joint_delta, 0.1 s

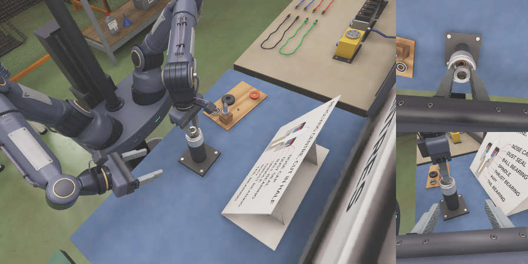R joints 11 15 -8 100 49 72 -116, 467 -184 245, 24 86 -45, 96 -27 0, 80. L joints -8 42 41 82 -41 83 56, 461 2 190, 0 0 -100, 0 -100 0, 28. Torso joints 505. Base. Camera 850 -328 832, -45 41 -79, 79 60 -14

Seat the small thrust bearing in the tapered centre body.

L505502501501504496497492 B500500500
